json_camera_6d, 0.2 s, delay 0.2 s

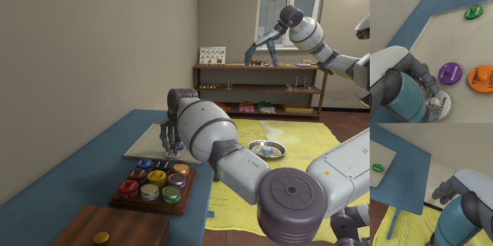R 400 -314 1240, 2 94 35, -91 -12 39, 119, tips 21 -14 152, 30 130 154, 6 130 155. L -49 99 948, 2 94 35, 56 28 -78, 19, tips 21 -38 153, 34 -78 154, 8 -78 154. Base. Camera 1265, -2 -94 -35
{"right": {"position": [0.400, -0.314, 1.240], "rotation": [-0.405, 0.327, -0.854, -0.914, -0.125, 0.386], "gripper": 0.119, "thumb": [0.021, -0.014, 0.152], "index": [0.030, 0.130, 0.154], "middle": [0.006, 0.130, 0.155]}, "left": {"position": [-0.049, 0.099, 0.948], "rotation": [0.831, -0.212, 0.515, 0.556, 0.275, -0.784], "gripper": 0.019, "thumb": [0.021, -0.038, 0.153], "index": [0.034, -0.078, 0.154], "middle": [0.008, -0.078, 0.154]}, "base": [0.000, 0.000, 0.000]}

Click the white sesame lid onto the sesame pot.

{"right": {"position": [0.400, -0.314, 1.240], "rotation": [-0.405, 0.327, -0.854, -0.914, -0.125, 0.386], "gripper": 0.119, "thumb": [0.021, -0.014, 0.152], "index": [0.030, 0.130, 0.154], "middle": [0.006, 0.130, 0.155]}, "left": {"position": [-0.048, 0.105, 0.950], "rotation": [0.831, -0.211, 0.515, 0.556, 0.276, -0.784], "gripper": 0.015, "thumb": [0.021, -0.041, 0.153], "index": [0.034, -0.074, 0.154], "middle": [0.009, -0.074, 0.154]}, "base": [0.000, 0.000, 0.000]}
